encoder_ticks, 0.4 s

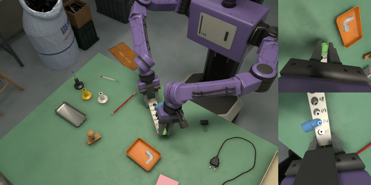R joints 117 20 59 79 -38 -63 9, 603 -21 22, 19 33 -92, 82 -57 -4, 40. L joints 99 19 88 58 55 96 66, 697 126 53, 34 0 -94, 77 -57 28, 21. Torso joints 535. Camera 1043 396 933, -39 -44 -81, -67 74 -8
3377,2273,2718,2951,1615,1332,2147,40,3177,2266,3048,2713,2675,3139,2798,21,535

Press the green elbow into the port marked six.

3380,2270,2714,2953,1612,1338,2159,58,3175,2265,3048,2711,2675,3138,2798,36,535
